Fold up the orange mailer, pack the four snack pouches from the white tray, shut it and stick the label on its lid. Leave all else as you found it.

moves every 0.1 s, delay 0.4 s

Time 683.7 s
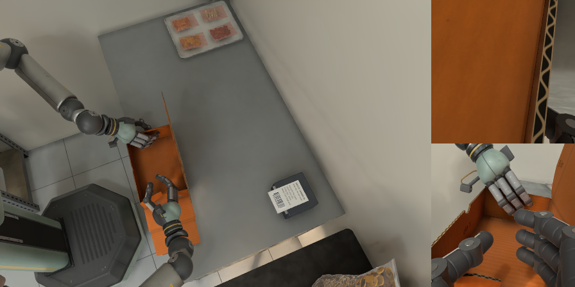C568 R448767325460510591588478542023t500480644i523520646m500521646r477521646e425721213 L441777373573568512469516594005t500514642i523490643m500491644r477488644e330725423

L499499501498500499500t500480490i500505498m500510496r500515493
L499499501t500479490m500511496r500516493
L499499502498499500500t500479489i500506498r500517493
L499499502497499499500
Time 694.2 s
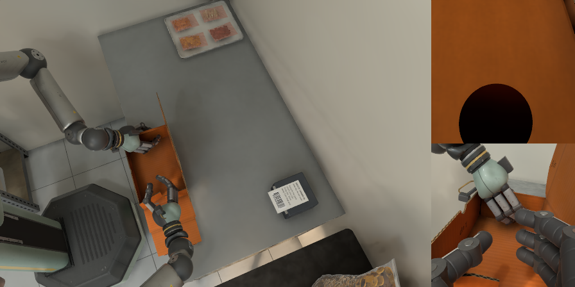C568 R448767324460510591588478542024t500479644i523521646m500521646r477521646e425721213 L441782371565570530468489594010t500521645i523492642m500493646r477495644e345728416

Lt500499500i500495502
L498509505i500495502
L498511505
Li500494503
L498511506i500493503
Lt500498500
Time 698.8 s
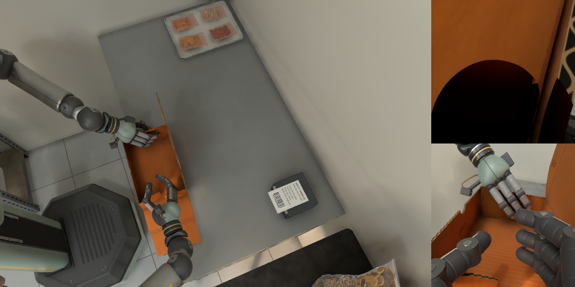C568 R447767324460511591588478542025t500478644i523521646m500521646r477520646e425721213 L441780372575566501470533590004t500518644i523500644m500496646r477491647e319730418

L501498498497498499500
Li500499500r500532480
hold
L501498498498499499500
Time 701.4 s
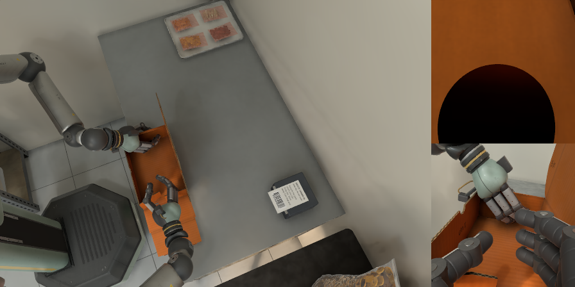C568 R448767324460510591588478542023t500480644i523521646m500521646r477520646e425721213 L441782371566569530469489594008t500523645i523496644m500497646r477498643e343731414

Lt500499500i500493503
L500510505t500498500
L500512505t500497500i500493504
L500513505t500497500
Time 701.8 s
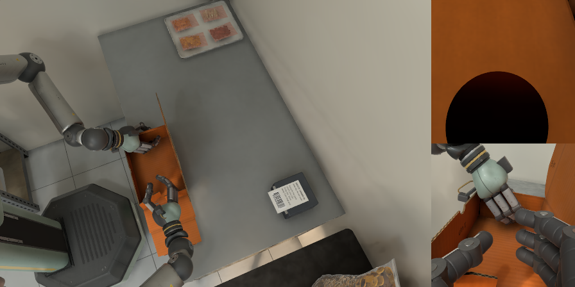C568 R448767324460510591588478542023t500480644i523521646m500521646r477520646e425721213 L441782371565570530469489594014t500525644i523493643m500493646r477494643e343731414

Lt500497500i500492504
Lt500497500i500491505
Li500490505
Lt500496500
Li500489506
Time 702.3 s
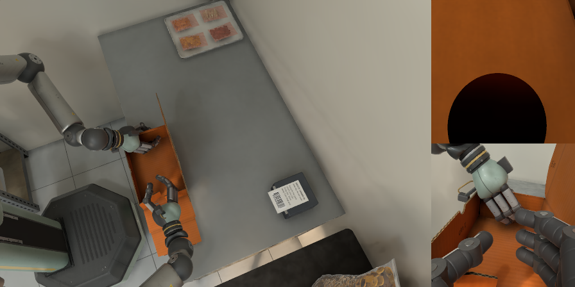C568 R448767324460510591588477542023t500480644i523521646m500521646r477520646e425721213 L441782371565570529469489594013t500523644i523494643m500492646r477494644e342731414

L500512505i500488506m500499500r500498500
L500508504504501497500t500500499i500478506m500492500r500490502
L500503503507501498500t500501499i500472506m500488500r500487502
L501499502508501499500i500470506m500488501r500488502
L501496501507501499500t500499500i500487506m500501501r500499502
L500497500504501500500t500501500i500498503m500503501r500502501
Li500504500
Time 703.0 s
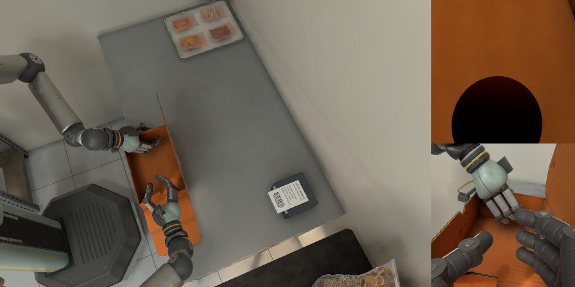C568 R447767324460510591588478542023t500480644i523521646m500521646r477520646e425721213 L441782371565570530469488594014t500523645i523493643m500491646r477492644e344731414

L499501501501500499500i500508499m500505500r500505500
Li500508499m500505500r500505500
Lm500505500
Li500506500m500505500r500505500
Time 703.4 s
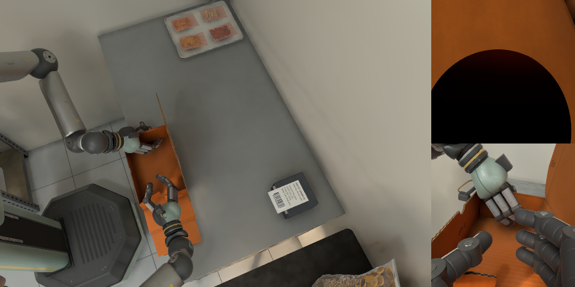C568 R448767324460510591588478542024t500479644i523521646m500521646r477520646e425721213 L441781371565567535470480593021t500523644i523480648m500485647r477484647e356726414

Li500505500m500505500r500505500
Li500505500m500505500r500505500
Li500501500m500502500r500502500
Lt500488497i500507497m500506497r500505498
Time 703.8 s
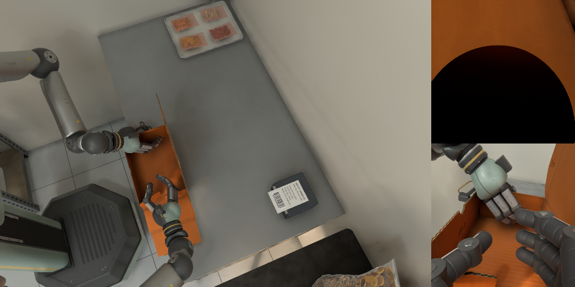C568 R448767324460510591588478542024t500479644i523521646m500521646r477520646e425721213 L441781371565567536470479593017t500524644i523488647m500489647r477489647e357725414

Lt500476490i500513493m500511493r500510494
Lt500468484i500518491m500516491r500515492
Lt500472485i500517491
Lt500471485i500519491m500516492
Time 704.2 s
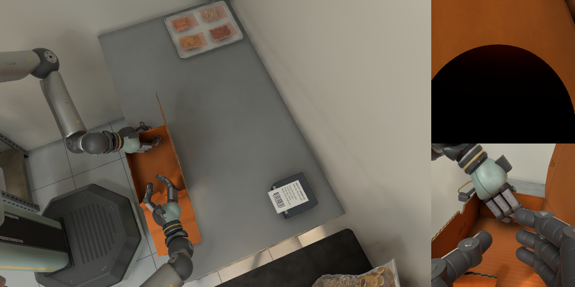C568 R448767324460510591588478542024t500479644i523521646m500521646r477520646e425721213 L441781371565567536470479593012t500524644i523491647m500494647r477494647e357725414

Li500520491r500510496
Lt500472485
Lm500516492
L499500499500501500500
L499500499494501498500
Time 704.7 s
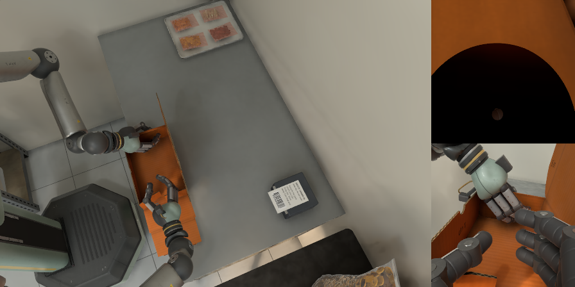C568 R448767324460510591588478542024t500479644i523521646m500521646r477520646e425721213 L441781371565567536469479593004t500518643i523492646m500496645r477500643e357725414

L499499500488500496500
L497498501485500495500
L497498501485501495500i500516492r500511494
L497499501484502495500i500513493m500514493r500513493
L497499501483503494500t500470484i500510494r500514492
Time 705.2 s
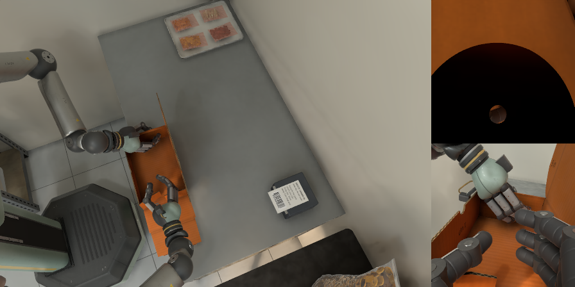C568 R448767324460510591588478542024t500479644i523521646m500521646r477520646e425721213 L442781371566567533470484594004t500519643i523494646m500497645r477500644e351728414

L497500502483503493500
L497501502483503492500i500506496m500513493r500517490
L497501501484502492500
L498501500485501493500i500505498r500521488
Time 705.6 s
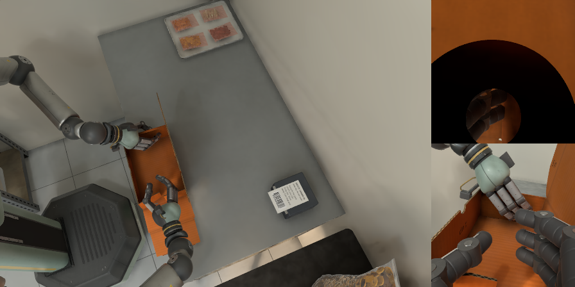C568 R447767324460510591588478542024t500479644i523521646m500521646r477520646e425721213 L442780371569569521467505594003t500520644i523499645m500499645r477498645e330734413

L499500500485501493500i500504498m500515492r500523487
L499499500485500494500t500472486r500525486
L499499499489499496500i500503499m500516491r500527484
L500499498
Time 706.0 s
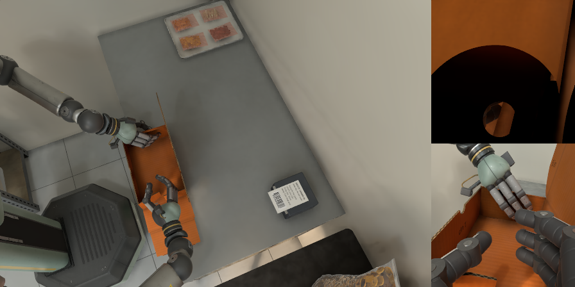C568 R447767324460510591588478542025t500479644i523521646m500521646r477520646e425721213 L441780372575567504470528591003t500518643i523501644m500497646r477493646e319733414

Lt500473486i500501499r500530482
hold
hold
L501498497505498501500
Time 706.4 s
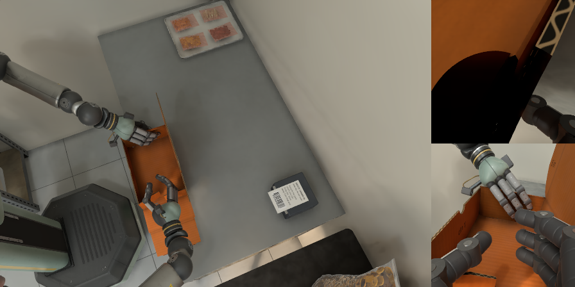C568 R447767324460510591588478542025t500479644i523521646m500521646r477520646e425721213 L441780373579561492474545586004t500518643i523501644m500496647r477490648e314731416

L501498496512498504500t500473487i500501500r500531481
L502497496515498505500
L502497496516499504500
L501497497516499504500
L501498497516498505500r500526484
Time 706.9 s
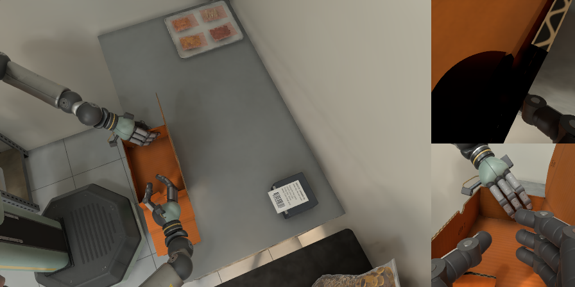C568 R447767325460510591588478542025t500479644i523521646m500521646r477520646e425721213 L441780373578562495473541587004t500517642i523500644m500496647r477490647e315731416

L501500498515497504500i500505498
L501503499513498503500
Rt500501500i500499500m500499500 L501504499512498502500i500507497r500521486
L502505500511498501500
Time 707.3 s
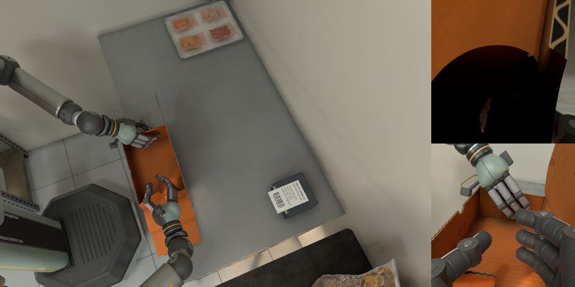C568 R447767324460510591588478542025t500479644i523521646m500521646r477520646e425721213 L441779372573568510472516595003t500518643i523498645m500497646r477495645e322734413

L501510501510499501500
L501513502507499500500t500478490i500507498m500511495r500514492
Rt500499500 L500512502t500492497i500503499m500504499r500504498
Ri500501500 L499512503501500498500t500499500i500501500m500499501r500498501
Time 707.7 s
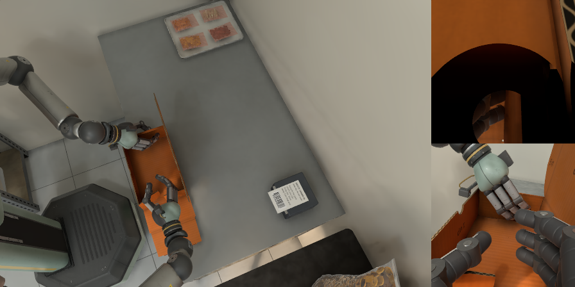C568 R447767324460511591588477542025t500478644i523521646m500521646r477520646e425721213 L441780371568569524471496596003t500518644i523496646m500497645r477499644e334734413

Rm500501500 L499512503499500498500t500500499i500500499
L499511504t500499500i500499500m500498500r500497501
Rt500497500 L500511504500501498500t500499500i500498500r500497501
Lt500501500i500496501m500496500r500496501
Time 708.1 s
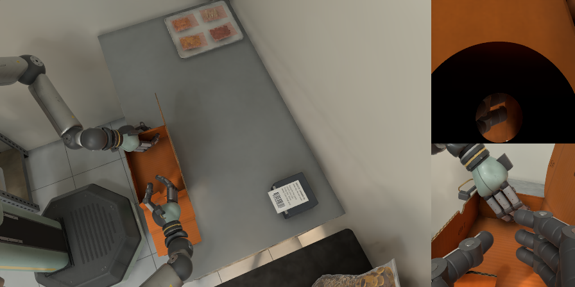C568 R447767324460510591588477542022t500481644i523520646m500520646r477520646e425721213 L441781371566569531469487594004t500520644i523495646m500498645r477501642e343732413

Rt500497501 Lt500501499i500494501m500496500r500496500
Li500493501r500497500
Li500492502
Lt500500499i500491502
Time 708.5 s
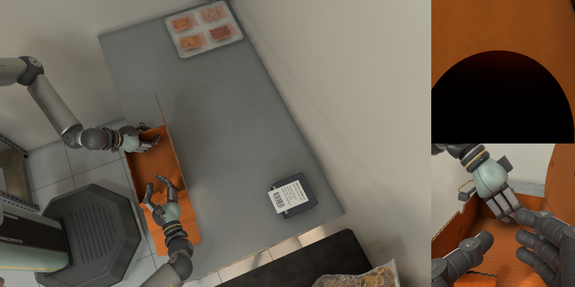C568 R447767324460510591588478542022t500481644i523521646m500521646r477520646e425721213 L441782371565570529469489595009t500523644i523496645m500496646r477498643e341733412

hold
L500510505i500491503
L500512505i500490504
L500514505
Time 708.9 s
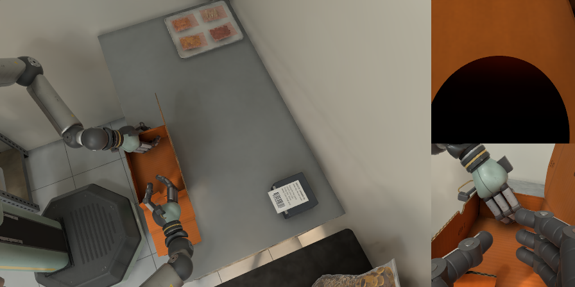C568 R448767324460510591588478542023t500480644i523521646m500521646r477520646e425721213 L441782371565570529470489595014t500524644i523495644m500493646r477495644e341733412

Lt500499501i500489505
hold
L500514505i500488505
L500514505501500496500i500487506
Li500486506
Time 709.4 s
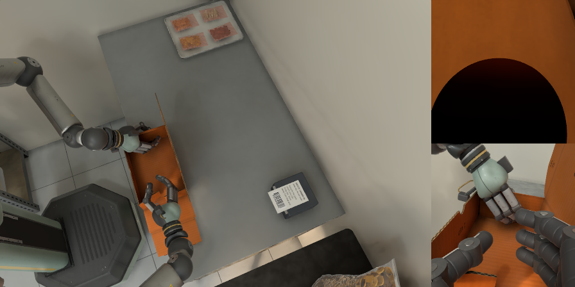C568 R447767324460510591588477542023t500480644i523521646m500521646r477520646e425721213 L441782371565570529470489595014t500524643i523494644m500493646r477494644e340733412

Lt500500499
Lt500501501i500490505m500499501r500496503
L498512505500500496500i500498504m500503501r500499503
L496510504499499495500t500502501i500499503
L493507504499499495500t500501500i500499503r500503501
R499502499r500501500 L491505505498499496500i500500503r500504500
R500494492t500495501i500503501m500503501r500503501 L490503504498499497500t500486496i500501500m500506497r500506497
R503487483t500490501i500507501m500507501r500508501 L490502502498499498500t500474490i500507497m500512494r500511494
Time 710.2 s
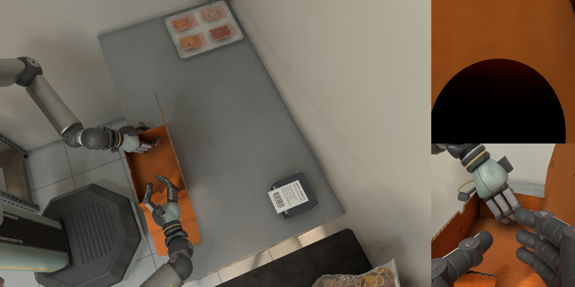C568 R447767324459510591588478542023t500480644i523521646m500521646r477520646e425721213 L441782370565570528469490595015t500525645i523495644m500492646r477492646e340733412

R508489472t500488500i500510500m500510500r500511500 L493504501497500499500t500466483i500512493m500516491r500515491
R512497464t500490500i500509500m500509500 L497507501497500500500t500470484i500514492
R513503460 L498509501497500502500t500470485i500514493m500516492r500514493
R512504463 L499512501497500503500t500471485
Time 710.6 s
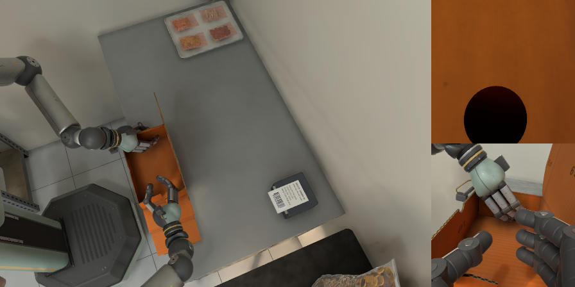C568 R448766323460510591588478542025t500479645i523521646m500521646r477521646e425720212 L439782371567569528466495594011t500525645i523498645m500496646r477496646e339733413

R508502477 L498512501
Lt500470485i500511495m500514493
R501500502
R500500502
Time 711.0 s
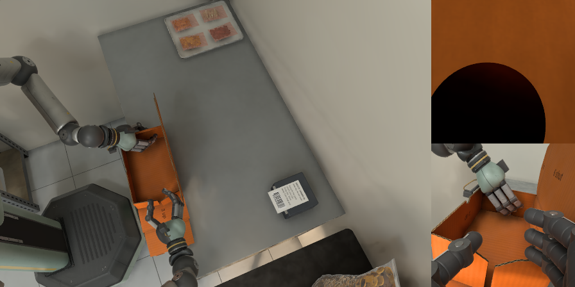C568 R453764309460510591588477541045t500468645i523531647m500531647r477531646e425714206 L438782371566570526465498594003t500520644i523499644m500499645r477498644e335734413

R499501500500501500500t500498500i500502500m500502500r500501500 L498512501
R499503494498507502500t500495500i500505500m500505500r500505500 L499512502
R499505487496513505500t500491500i500508500m500508500r500508500 L501512503499499501500
R499506483495516506500t500489500i500511500m500511500r500511500e462503468 L503512503
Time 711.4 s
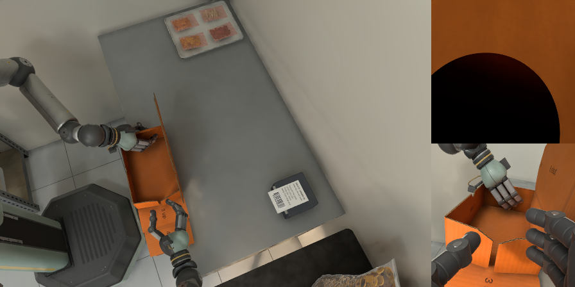C568 R455765303460509591588477541047t500467645i523532647m500532647r477532646e427712205 L438782371566571525465499594003t500520644i523499644m500499645r477498644e333734412

R500507484495517506500t500489500i500511500m500511500r500511500 L504512504499499501500
R501507485495518506500 L505512505499498501500
R501507484494518506500m500504500 L505512505
R501506484495517506500 L505512506500498502500
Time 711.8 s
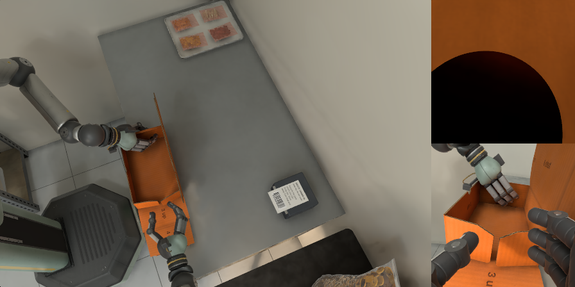C568 R455766300468511594592481533054t500463645i523535647m500535647r477535646e420714199 L438782371566571525464500593003t500520644i523499644m500499645r477498644e333734412

R501506485495517506500 L505512506
R499507486495517506500 L505512506500498501500
R498507486496517505500 L505512506499498501500
R496508487498517505500 L504512506499498501500
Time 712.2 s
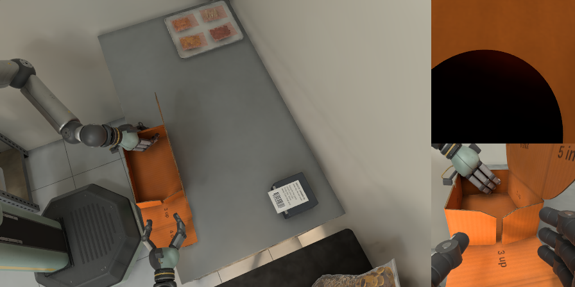C568 R455769293492517598599491510074t500454645i523546647m500546647r477545646e404714187 L440782372565571526463500593003t500520644i523500644m500499645r477498644e334735411

R493509488499518505500
R490509489500518504500e465501495
R487509490502517503500e463503498
R485510491504517503500e458508504
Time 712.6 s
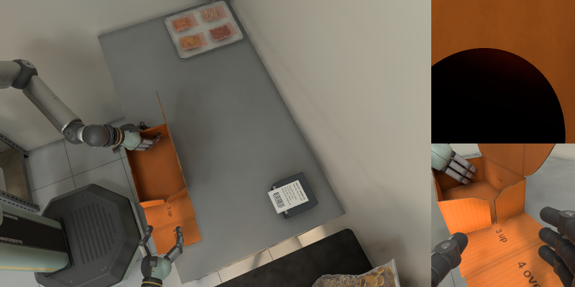C568 R456772286515525596599499485075t500453645i523546647m500546647r477546646e390711180 L442782373564571528461500592003t500520644i523499644m500499645r477498644e336735410

R482511492505518502500e454511508
R482511493505518502500
R481511493506518502500
R482511493506517502500
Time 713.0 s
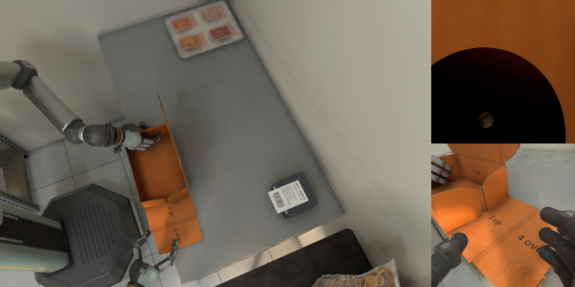C568 R452775280538526589591506460075t500453645i523546647m500546647r477546646e375711177 L442782373564571528460500592003t500520644i523500644m500499645r477498644e336735410

R482511493505517502500
R483511493505518502500
R482511494505518502500
R482510494505518502500
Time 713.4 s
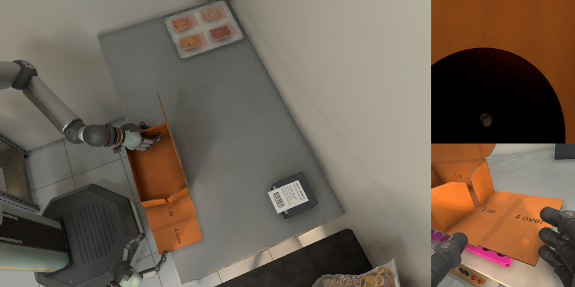C568 R445779275560520578577513437075t500453645i523546647m500546647r477546646e355716182 L442782373564571528460500592003t500520644i523500644m500499645r477498644e336735410

R484509495505516502500
R490506497503510502500
R498503500501504501500
R502501501
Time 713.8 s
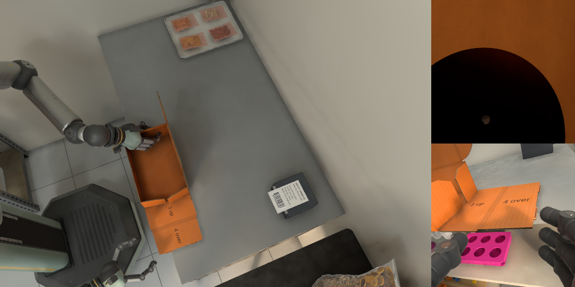C568 R438784271577517561558521421075t500453645i523546647m500546647r477546646e336720192 L442782373564571528460500592003t500520644i523500644m500499645r477498644e336735410

hold
hold
hold
R502500502
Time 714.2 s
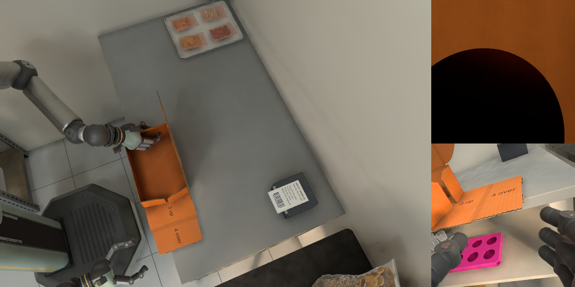C568 R433786269586516549544526414075t500453645i523546647m500546647r477546646e327721200 L442782373565571528460500592003t500519644i523500644m500499645r477498644e336735410

R503500501
hold
hold
R501500502
hold
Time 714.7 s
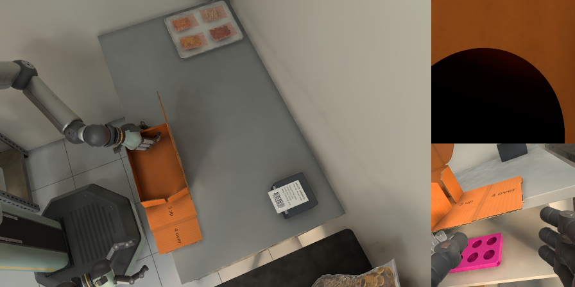C568 R433786269586516549544526414075t500453645i523546647m500546647r477546646e327721200 L442782373565571528460500592003t500519644i523500644m500499645r477498644e336735410

R501506506502503501500
R500515513506508502500
R499522520509512503500
R499524522509514503500
R500523522509514503500
R501522522509513503500
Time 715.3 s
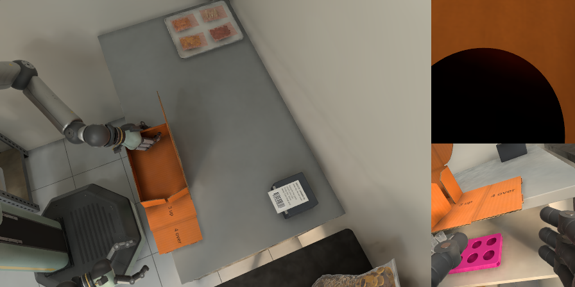C568 R434787269587516548542528414075t500453645i523546647m500546647r477546646e326722201 L442782373564571528460500592003t500520644i523500644m500499645r477498644e336735410

R511517520507510503500
R528510517503506502500e517518524
R531501511497501500500
R519492503489498498500
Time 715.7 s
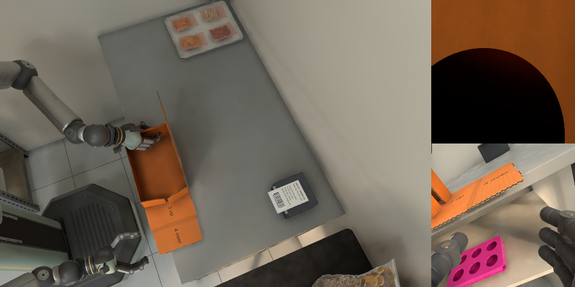C568 R433797277594514532524541412075t500453645i523546647m500546647r477546646e322731221 L442782373565571528460500592003t500519644i523500644m500499645r477498644e336735410

R508487498484496497500
R504486497483495496500
R504486497483495496500
R505485499483495496500
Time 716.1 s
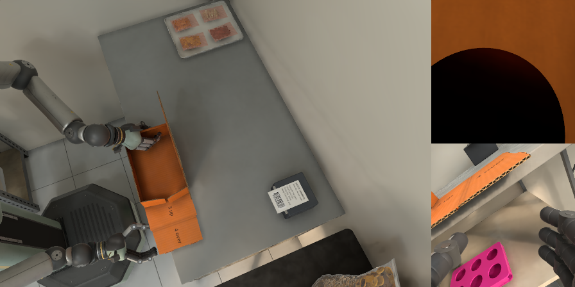C568 R442801284596514524515545412075t500453645i523546647m500546647r477546646e327738232 L442782373564571528460500592003t500519644i523500644m500499645r477498644e336735410

R504485501483495496500
R504485502483495496500
R504485503483494496500
R504484504483494496500i500499500
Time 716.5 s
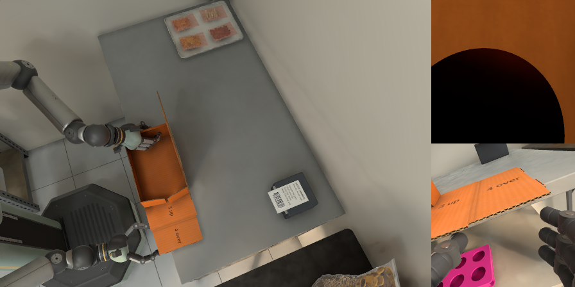C568 R444795283595515526523522405075t500453645i523546647m500546647r477546646e328737226 L442782373565571528460500592003t500519644i523500644m500499645r477498644e336735410

R505484504483494497500
R506485505484493497500
R507486506485492496500
R509487507485490496500t500499500
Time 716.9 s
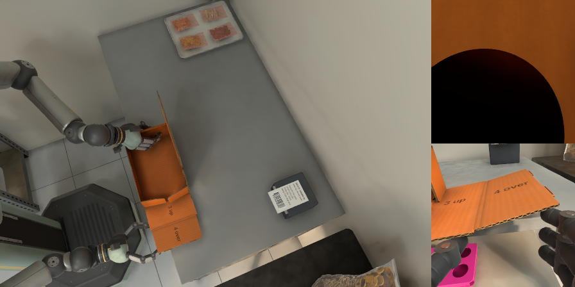C568 R445788283594516530531496405075t500453645i523547647m500546647r477546646e330735219 L442782373565571528460500592003t500520644i523499644m500499645r477498644e336735410

R511487508486489496500
R512487508486488496500
R512488509487487496500e527496476
R513489511488487495500e530496477
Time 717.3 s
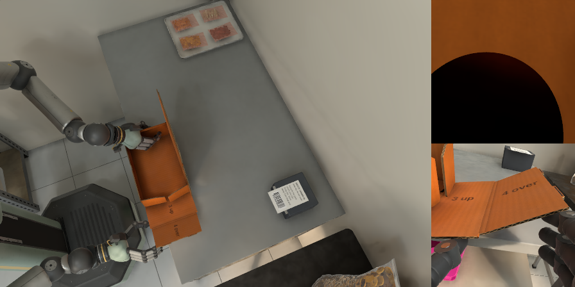C568 R447781285592518535539471413075t500453645i523547647m500546647r477546646e333734212 L442782373565571527461501592003t500520644i523499644m500499645r477498644e335736410

R513491512489487495500i500498500
R514491513489486494500
R515491514490486494500
R515491514490486495500
